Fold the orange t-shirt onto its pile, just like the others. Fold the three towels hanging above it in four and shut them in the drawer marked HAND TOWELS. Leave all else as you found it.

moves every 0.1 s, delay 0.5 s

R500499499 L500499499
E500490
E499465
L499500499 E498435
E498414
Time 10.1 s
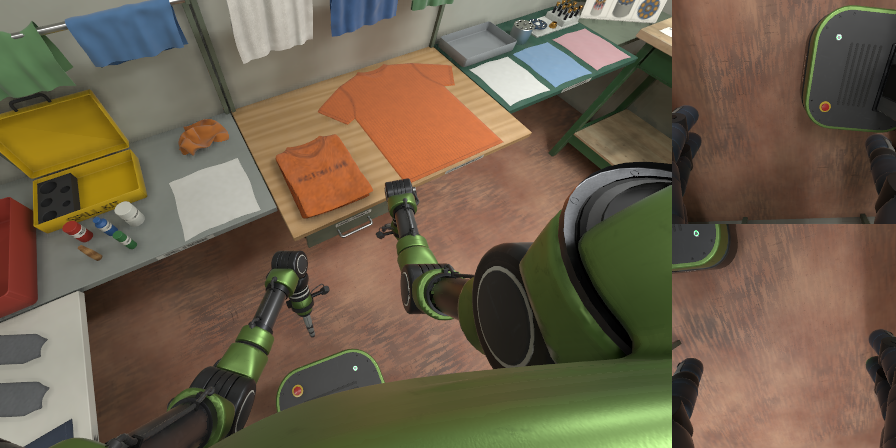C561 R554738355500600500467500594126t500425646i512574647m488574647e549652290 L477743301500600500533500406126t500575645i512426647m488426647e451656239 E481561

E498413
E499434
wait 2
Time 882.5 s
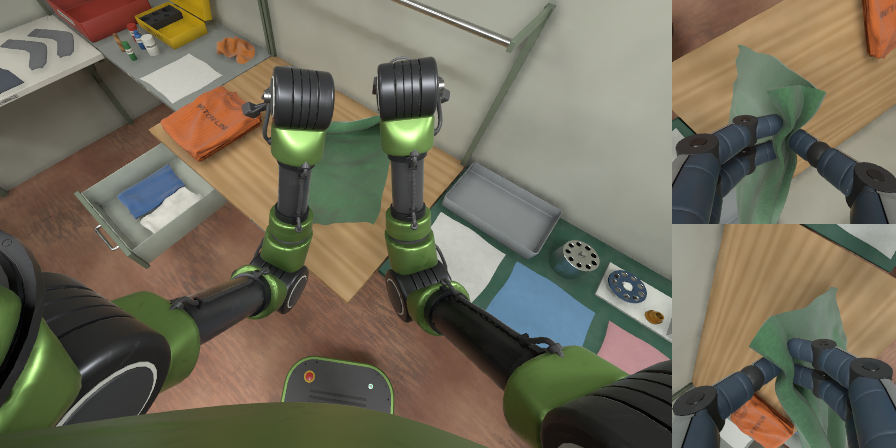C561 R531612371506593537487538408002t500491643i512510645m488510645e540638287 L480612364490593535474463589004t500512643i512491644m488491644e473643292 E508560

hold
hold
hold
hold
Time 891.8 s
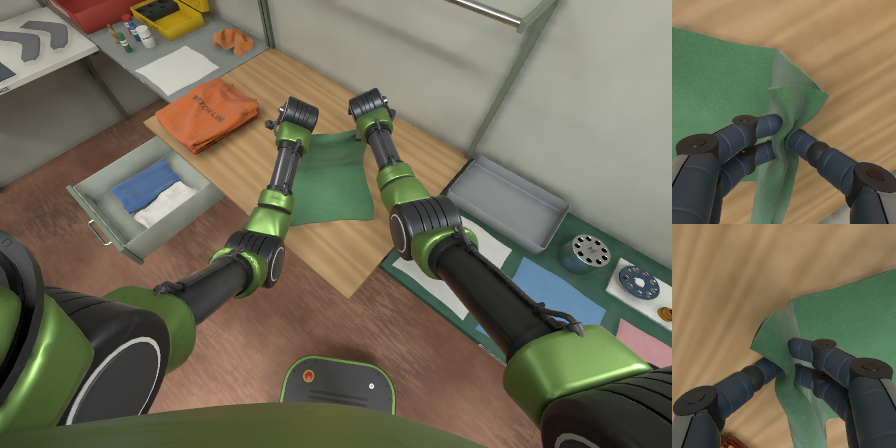C561 R522672424501596527495527404002t500491643i512511645m488510645e540618307 L472672416493596527476472593004t500511643i512491645m488491645e461640301 E508560

R501516477503500500500 L500515478503500500500
R501517477503501499500 L500516479503500500500
R500517478503501499500 L500517479503501501500
R500517478504501500500 L500517480503501501500
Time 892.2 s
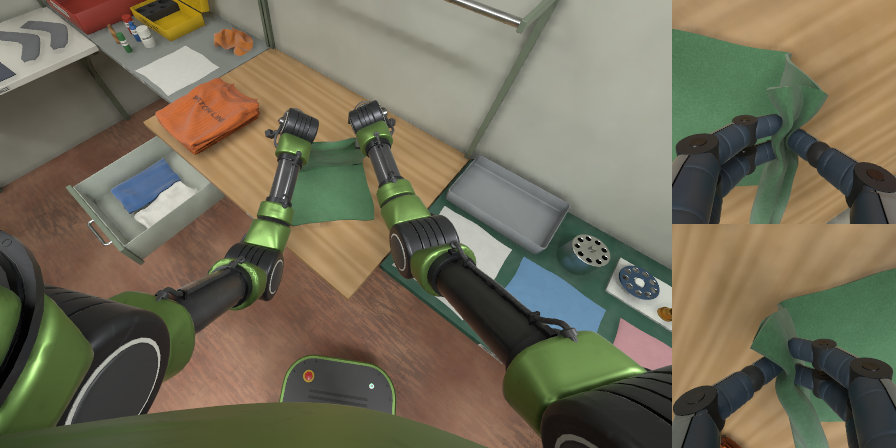C561 R522675419501596529495529405002t500491643i512511645m488510645e541625301 L472675411493596529477470593004t500511643i512491645m488491645e461644296 E508560

R500517479504501500500 L500518480504501501500
R501517479504501500500 L500518480504501501500
R500517479503502500500 L500518481504500501500
R501518479503501499500 L500518482504500501500t500485493
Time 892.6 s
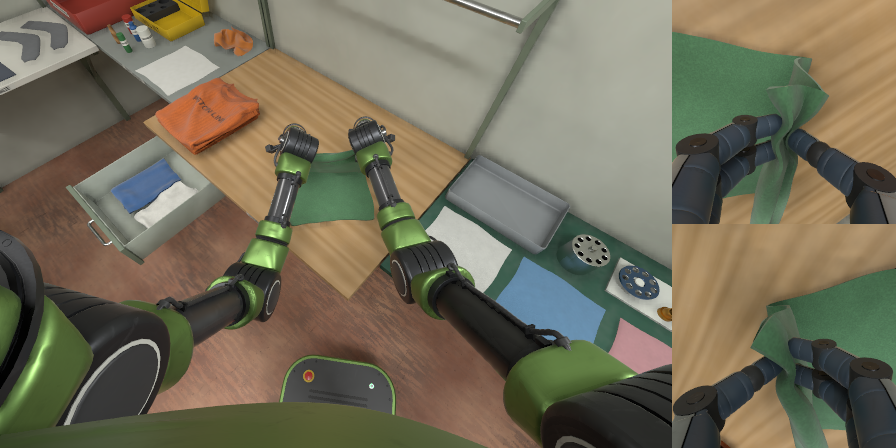C561 R522681411502595533494533406002t500491643i512510645m488510645e542634292 L472681404493595532477468592004t500511643i512491645m488491644e459649287 E508560

R501518480504501499500 L501518482504500501500
R501518481504501499500 L501519482504501501500
R500519481504501500500 L501518482504501501500
R500519481504500500500 L500518483504500501500
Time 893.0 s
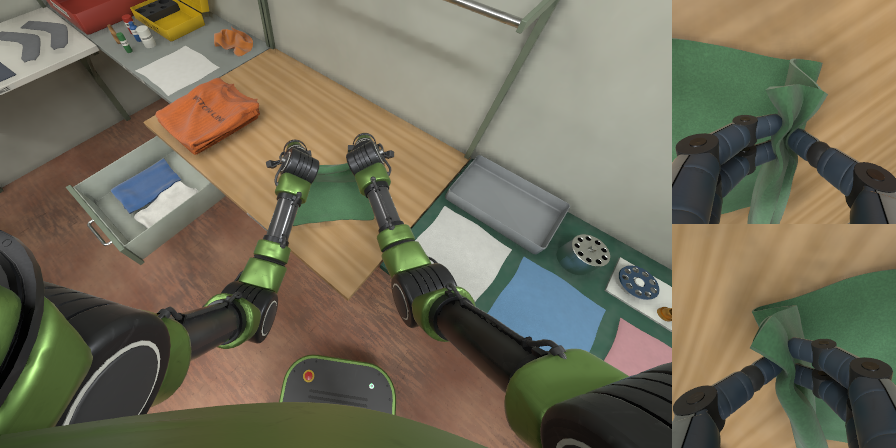C561 R522687405502593536493536407002t500491643i512510645m488510645e543641284 L472687398492593535478464591004t500511643i512491644m488491644e458652278 E508560

R501519481504500500500m500489496 L500519483504500501500
R502519482504500500500 L501520483504500501500
R501519482504500499500 L501520484504500501500
R501519483505500499500t500514493 L501519484504500501500
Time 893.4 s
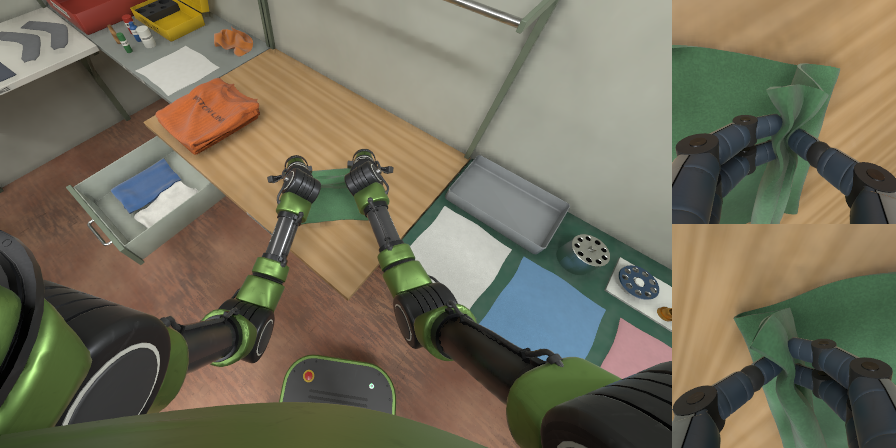C561 R522694397504591541492541409002t500491643i512510645m488510645e545646276 L472694392491591540479459589003t500511643i512491644m488491644e456655270 E508560

R501519483504500500500i500489495 L501518485504500501500
R501517485504500500500 L500517486504500501500
R501515487503500500500 L500515489504500501500
R500513489503500500500 L500513490
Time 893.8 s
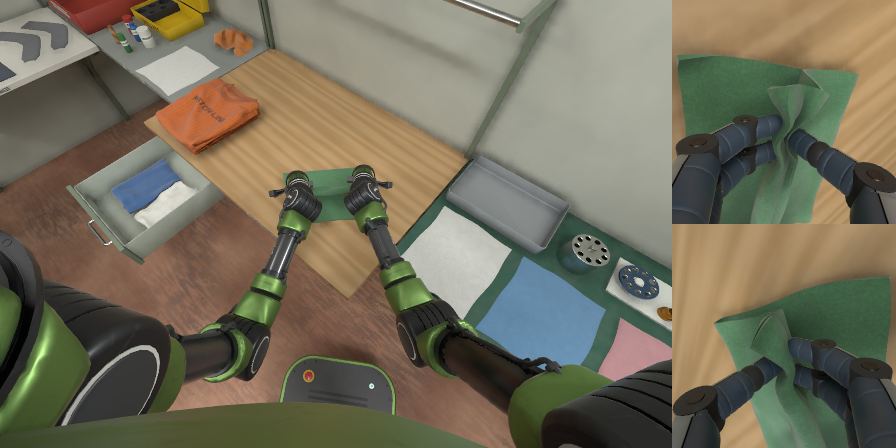C561 R522700392504589544492545411002t500491643i512510645m488510645e546650269 L472700387490589544480455587003t500512644i512491644m488491644e454657263 E508560

R501511491503500500500 L501510492502500500500
R501508493 L501508494502500500500
R501505495 L500506495
R500503496501500500500 L500503497
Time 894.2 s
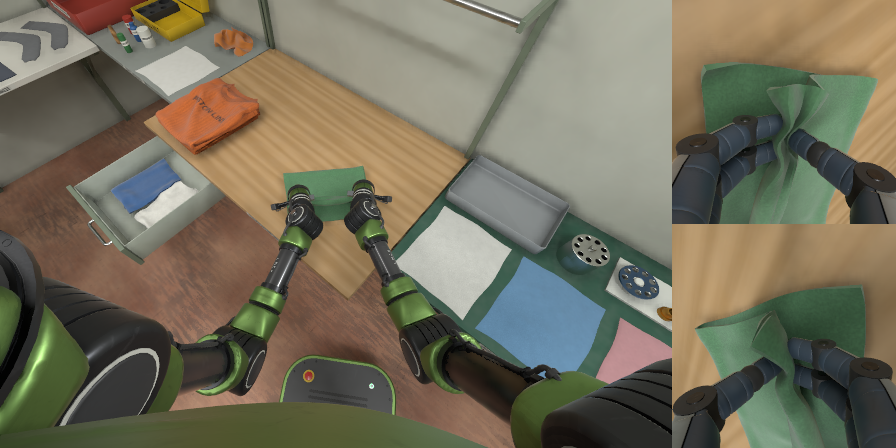C561 R523708386504587549492550414002t500491643i512510645m488509645e547652263 L472708381489587549481450585003t500512644i512491644m488491644e453658258 E508560

L500501498
hold
hold
hold
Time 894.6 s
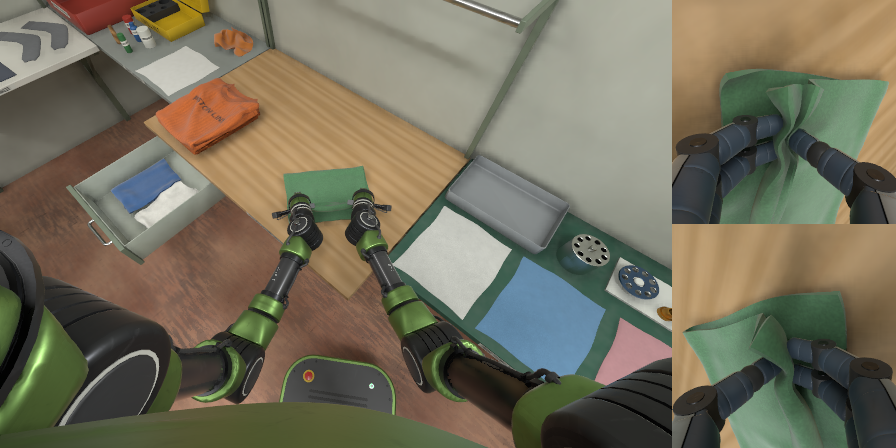C561 R523712383505585552492552415002t500491643i512510645m488509645e548654260 L472712379489585551481448583003t500512644i512491644m488491644e452658256 E508560

hold
R500499500
hold
hold
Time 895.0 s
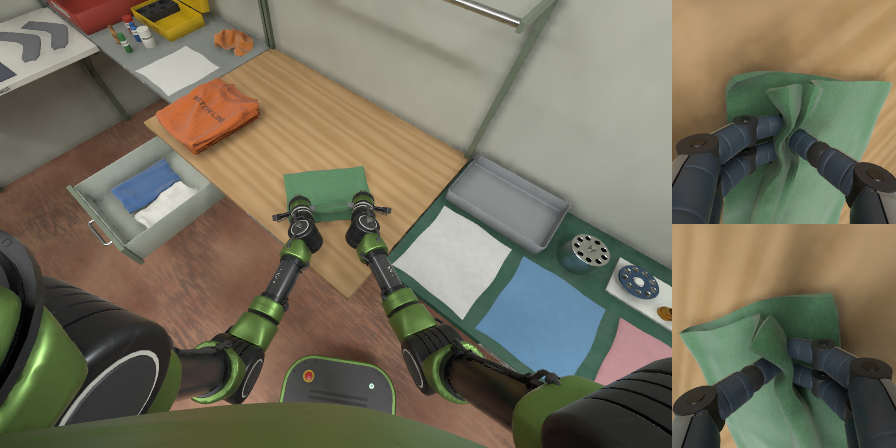C561 R523713382504585553492553416002t500491643i512510645m488510645e548654259 L472714378489585552481447583003t500512644i512491644m488491644e452658255 E508560

hold
R501499499500499499500t500513494i500490496m500490496 L500499498t500486494i500509497m500509497
R501498498t500511495i500492497m500492497 L500498497m500508497
R501498496t500507497i500495498m500495498 L500498496t500490496i500505498m500505498
R500498496t500498500i500502500m500502500 L501498496t500500499i500497501m500497501
R500498496t500490502i500508501m500509501 L501498496t500507501i500491502m500491502
R500497497t500491502i500507501m500507501 L501498496t500508501i500491502m500491502
R500498496t500486502i500512501m500512501 L500498496t500512501i500487501m500487501
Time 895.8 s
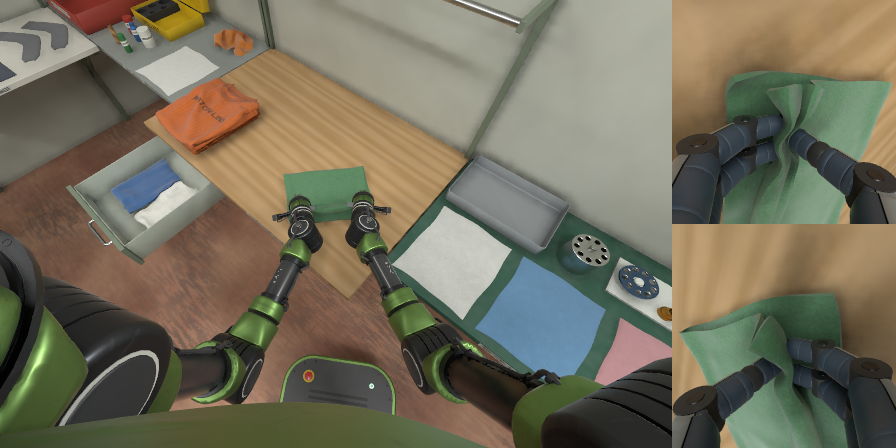C561 R523713382505585553492553416002t500491643i512510645m488510645e548654259 L472714378489585552481447583003t500512644i512491644m488491644e452658255 E508560

R500498496t500494501i500505501m500505501 L500498496t500506501i500494501m500494501
R501498496t500492500i500508500m500509500 L500497496t500508500i500492500m500492500
R501498496i500505500
R501498495 L501498496
